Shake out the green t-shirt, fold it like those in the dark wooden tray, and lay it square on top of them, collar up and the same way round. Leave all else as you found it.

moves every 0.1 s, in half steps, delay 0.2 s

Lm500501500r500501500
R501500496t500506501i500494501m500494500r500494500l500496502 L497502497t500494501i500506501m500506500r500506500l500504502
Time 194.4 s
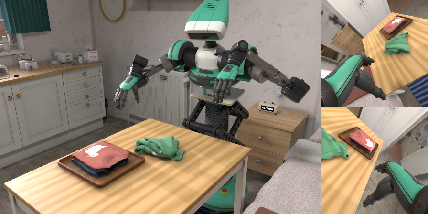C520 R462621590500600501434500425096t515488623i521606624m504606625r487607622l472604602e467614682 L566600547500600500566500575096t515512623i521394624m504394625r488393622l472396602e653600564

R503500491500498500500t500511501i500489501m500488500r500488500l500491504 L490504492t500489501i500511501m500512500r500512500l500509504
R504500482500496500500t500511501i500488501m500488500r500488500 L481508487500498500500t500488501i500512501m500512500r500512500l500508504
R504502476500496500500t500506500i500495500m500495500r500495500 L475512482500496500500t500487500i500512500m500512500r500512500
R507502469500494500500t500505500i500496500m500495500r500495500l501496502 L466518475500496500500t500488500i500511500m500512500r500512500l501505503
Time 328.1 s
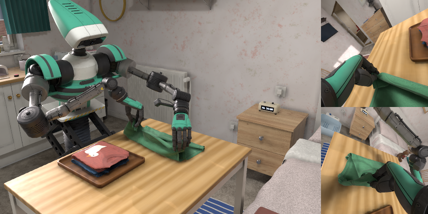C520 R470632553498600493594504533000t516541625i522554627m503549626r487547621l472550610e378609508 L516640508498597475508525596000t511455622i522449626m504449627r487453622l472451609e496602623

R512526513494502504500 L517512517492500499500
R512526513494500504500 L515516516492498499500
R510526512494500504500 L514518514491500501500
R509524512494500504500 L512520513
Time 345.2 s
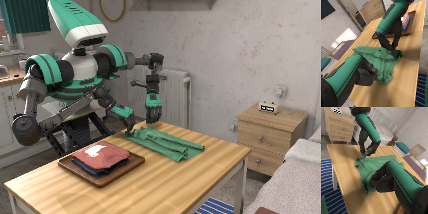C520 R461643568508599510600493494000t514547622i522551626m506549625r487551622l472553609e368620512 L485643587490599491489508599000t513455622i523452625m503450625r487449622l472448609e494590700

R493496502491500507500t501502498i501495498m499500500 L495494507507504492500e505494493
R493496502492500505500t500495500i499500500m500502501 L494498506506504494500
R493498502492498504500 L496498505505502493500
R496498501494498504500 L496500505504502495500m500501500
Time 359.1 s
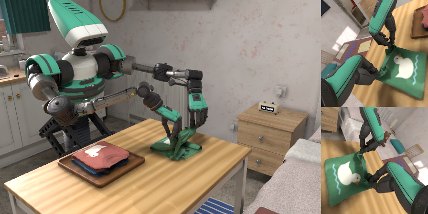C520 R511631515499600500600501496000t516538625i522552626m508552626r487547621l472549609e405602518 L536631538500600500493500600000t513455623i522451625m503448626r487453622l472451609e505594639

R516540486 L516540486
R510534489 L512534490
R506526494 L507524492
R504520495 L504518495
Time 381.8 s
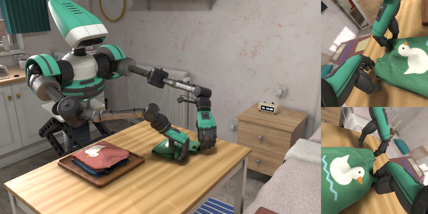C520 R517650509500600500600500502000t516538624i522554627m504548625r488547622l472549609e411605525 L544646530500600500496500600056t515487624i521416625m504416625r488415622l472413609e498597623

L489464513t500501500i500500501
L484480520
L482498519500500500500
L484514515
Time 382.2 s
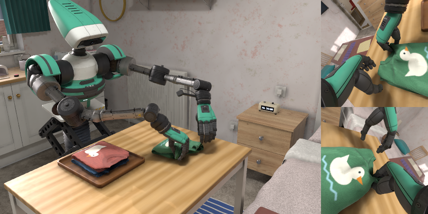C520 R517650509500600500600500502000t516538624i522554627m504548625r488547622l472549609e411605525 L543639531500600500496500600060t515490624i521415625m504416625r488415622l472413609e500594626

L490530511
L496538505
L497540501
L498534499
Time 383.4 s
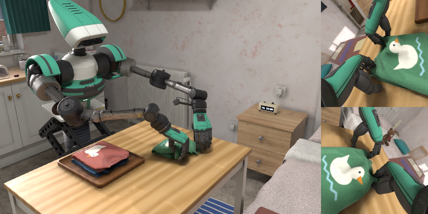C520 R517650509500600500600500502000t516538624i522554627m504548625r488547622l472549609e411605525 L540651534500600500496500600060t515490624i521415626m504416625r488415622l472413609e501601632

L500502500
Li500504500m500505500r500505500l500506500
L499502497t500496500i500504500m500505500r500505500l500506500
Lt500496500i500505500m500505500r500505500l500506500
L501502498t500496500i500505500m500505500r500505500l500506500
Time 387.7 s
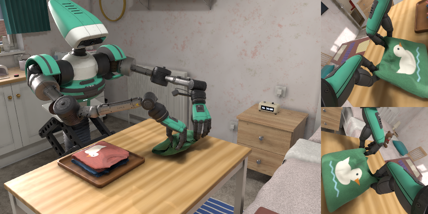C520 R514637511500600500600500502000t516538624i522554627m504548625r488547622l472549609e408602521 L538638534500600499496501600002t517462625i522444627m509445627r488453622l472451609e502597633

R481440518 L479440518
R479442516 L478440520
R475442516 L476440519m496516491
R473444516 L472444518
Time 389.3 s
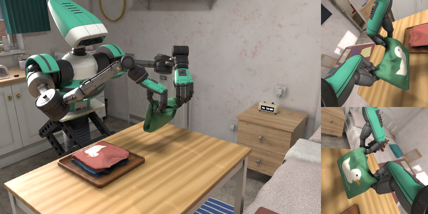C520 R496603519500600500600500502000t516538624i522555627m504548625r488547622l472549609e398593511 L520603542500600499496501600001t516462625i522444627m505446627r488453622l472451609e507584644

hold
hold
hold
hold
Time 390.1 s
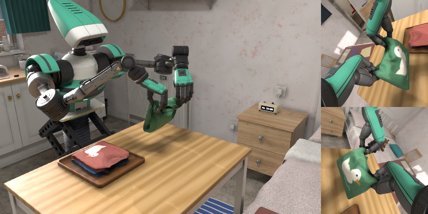C520 R497603519500600500600500502000t516538624i522554627m504548625r488547622l472549609e398593511 L520603542500600499496501600001t516462625i522444627m505446627r488453622l472451609e507584644

R492496499 L494498500
R482494498 L484496496
R472492494 L474494495
R465490491 L466492494
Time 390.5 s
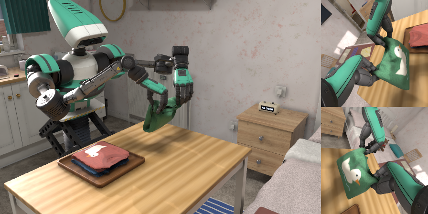C520 R496603519500600500600500502000t516538624i522554627m504548625r488547622l472549609e398593511 L520603542500600499496501600001t516462625i522444627m505446627r488453622l472451609e507584644

R457490491 L458490493
R448490490 L450488492
R438488488 L438488488
R431486486 L431490486
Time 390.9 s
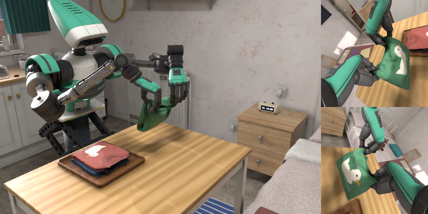C520 R489601518500600500600500502000t516538624i522555627m504548625r488547622l472549609e393594509 L513602540500600499496501600001t516462625i522444627m505446627r488453622l472451609e507584643

R429490485e437502479 L428492487
R427492484 L428494487e496490482
R427496484 L428496487
R426496486 L428496487
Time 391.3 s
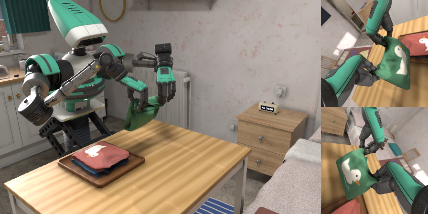C520 R476599515500600500600500502000t516538624i522555627m504548625r488547622l472549609e382596505 L500600538500600499496501600001t516462625i522444627m505446627r488453622l472451609e506584641

R426500486 L428502487502500501500
R427502484 L427502484
R428502482 L427504484
R427502484 L429504485
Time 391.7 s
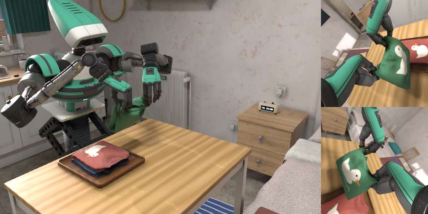C520 R461599512500600500600500502000t516538624i522555627m504548625r488547622l472549609e367596502 L485600535500600500496500600001t516462625i522444627m505446627r488453622l472451609e505582636

R429502485 L429504485
R429504485 L429506485
R430508483 L431508486e486492467
R432510482 L433512484
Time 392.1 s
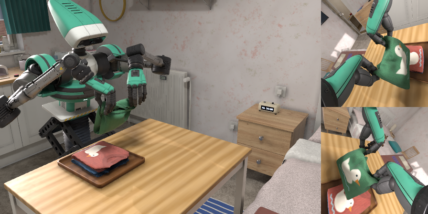C520 R446600509500600500600500502000t516538624i522555627m504548625r488547622l472549609e351596503 L470601531500600500496500600001t516462625i522444627m505446627r488453622l472451609e503582629

R438514482 L440516484
R446516485 L447518487
R455518488 L457518489
R465516491 L465518491
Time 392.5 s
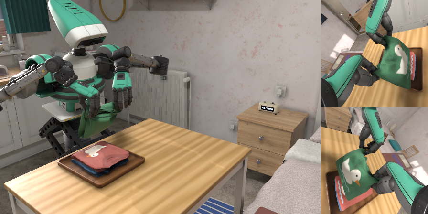C520 R433602505500600500600500502000t516538624i522555627m504548625r488547622l472549609e334591507 L456603528500600500496500600001t516462625i522444627m505446627r488453622l472451609e499581622

R475514493 L475514493
R481508493 L482510496
R489504496 L492506497
hold
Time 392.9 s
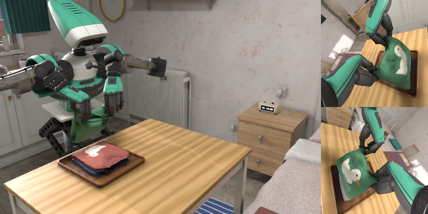C520 R425605504500600500600500502000t516538624i522555627m504548625r488547622l472549609e321580513 L449607526500600500496500600001t516462625i522444627m505446627r488453622l472451609e496582617

R500500500
hold
hold
L499498502
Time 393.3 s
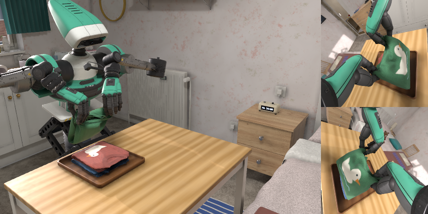C520 R424606503500600500600500502000t516538624i522555627m504548625r488547622l472549609e319577514 L448608525500600500496500600001t516462625i522444627m505446627r488453622l472451609e496582617

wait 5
R500502500 L500504500
R500508500 L500508500
R500514500 L500514500
R501518498 L503518499
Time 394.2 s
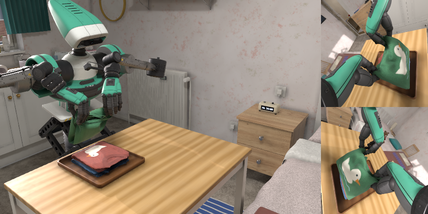C520 R424606503500600500600500502000t516538624i522555627m504548625r488547622l472549609e320577514 L448608525500600500496500600001t516462625i522444627m505446627r488453622l472451609e496582617

R501522498 L503522499
R503528497 L503526497
R504532495 L505532498
R506536494 L508536495
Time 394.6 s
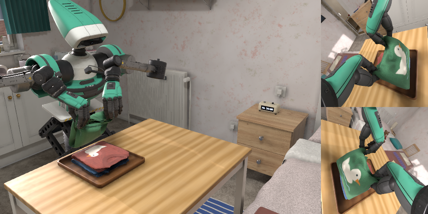C520 R424611503500600500600500502000t516538624i522555627m504548625r488547622l472549609e319576515 L448612525500600500496500600001t516462625i522444627m505446627r488453622l472451609e496584617

R507536492 L509536493e502512505
R509536493 L510534491e501510504
R512536490 L512534491e501512504
R513536488 L512534490
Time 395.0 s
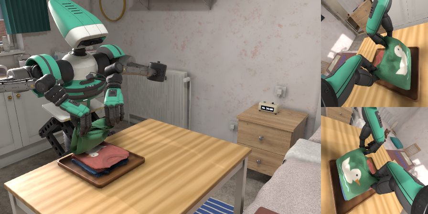C520 R425618501500600500600500502000t516538624i522555627m504548625r488547622l472549609e319578514 L449619524500600500496500600001t516462625i522444627m505446627r488453622l472451609e496587618

R516536486 L515534488
R516532486 L516530486
R516530485 L518530485
R517530483 L518528485
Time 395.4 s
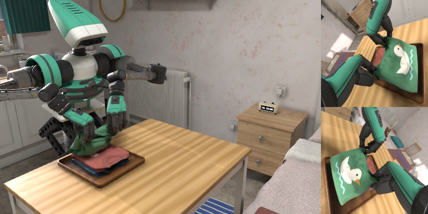C520 R428626499500600500600500502000t516538624i522555627m504548625r488547622l472549609e322583513 L452626521500600500496500600001t516462625i522444627m505446627r488453622l472451609e496590618

R519530483 L519528483
R519528483 L519528483
R519524483 L518526485
R516520485 L517522487
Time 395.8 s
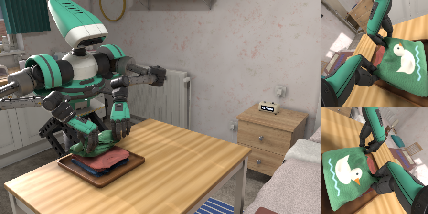C520 R432632495499600500600501502000t516538624i522555627m504548625r488547622l472549609e326590511 L456632518500600500496500600001t516462625i522444627m505446627r488453622l472451609e495593618

R513516488 L514516490
R510514489 L512514491
R507512492 L506510494
R505508493 L506506496
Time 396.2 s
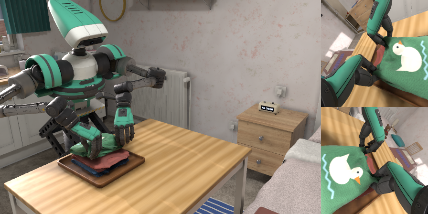C520 R435636492500600500600500502000t516538624i522555627m504548625r488547622l472549609e330596510 L459637515500600500496500600001t516462625i522444627m505446627r488453622l472451609e495595617

L503502497
hold
hold
R500500500
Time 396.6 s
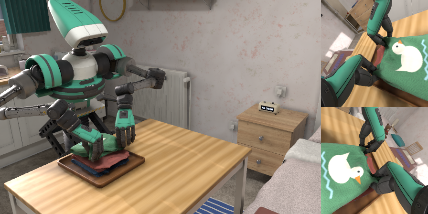C520 R436638491500600500600500502000t516538624i522554627m504548625r488547622l472549609e332598509 L460638514500600500496500600001t516462625i522444627m505446627r488453622l472451609e494596617

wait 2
L502502501
R501500498 L503502499
R502502494 L503504497
R503504491 L504504495
R502506490 L504504495
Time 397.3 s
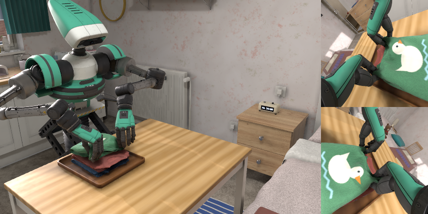C520 R436638491500600500600500502000t516538624i522554627m504548625r488547622l472549609e332598509 L460638514500600500496500600001t516462625i522444627m505446627r488453622l472451609e494596617

R501506492 L506504496
R501504492 L506504496
R503504491 L506504496
R502504490 L503504497
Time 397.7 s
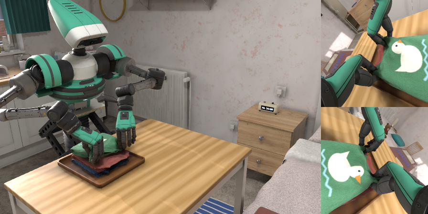C520 R437639489500600500600500502000t516538624i522555627m504548625r488547622l472549609e333599509 L461639513500600500496500600001t516462625i522444627m505446627r488453622l472451609e494596616

R500504494 L503504497
R499504496
L503504499
hold
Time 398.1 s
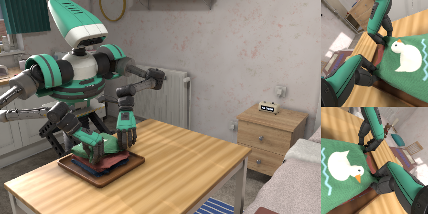C520 R437639488500600500600500502000t516538624i522555627m504548625r488547622l472549609e334600509 L462639512500600500496500600001t517462625i522444627m505446627r488453622l472451609e493596616

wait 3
R499502496t505541477 Lt505457475
Rt502528486i498482492m501499497r499508501l498507502 L504502499t503469484i498518492m499507495r499492501l498493502
R500502494t499498499i499508500m500516501r499521502l497522503 Lt499500498i499493499m499487499r499479502l496480503
R502502494t498472501i498526499m500534501r498536500l499531501 L505502498t498526500i499473499m499475500r498465500l499468501
Rt498466501i496528499m500531501r500528500l502529498 Lt498534500i498476499m500472499r500472500l502471499
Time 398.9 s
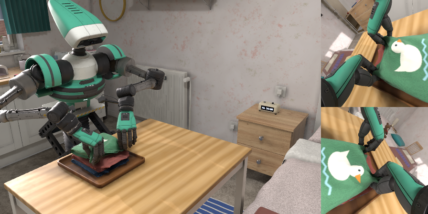C520 R437640488500600500600500502000t517539624i524555627m504548625r487548622l472551610e334600509 L462639512500600500496501600002t517462625i522444627m505446627r487452622l472450610e493597616

R501500498t499470500i497523498r501515498 L503500499499500502500t499535499i499475498m500480499r501485498l503481498
R501498498t500488499i498512498m500510499r502508499l502509498 Lt500514499i500490499r502492499l502490498
Rt500498499i499504499 L502498501t500502500i501496500
R503498499t500501500 L503498499l501499499
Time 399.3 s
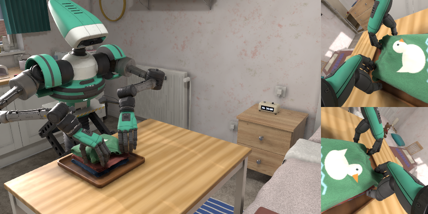C520 R438640487500600500600500502057t515510625i522582626m504581626r487582623l471584610e334600509 L463640512500600500496500600058t515491625i520418626m504417626r487418623l471416611e493597616

R501500498 Lt500497500i500501500
R501500498 L503498499
R501498498
R501498498 L502498501l500499500
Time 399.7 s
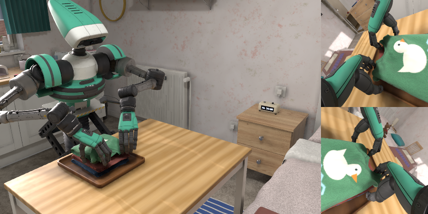C520 R438640486500600500600500502063t515508624i521586625m504586625r488586622l472588609e335601509 L463640512500600500496500600064t515493625i521414626m504415625r488414622l473415610e493597616

R501498498 L503498499
R501500498
R501500496 L503500499l499498499
L502500501l499498499
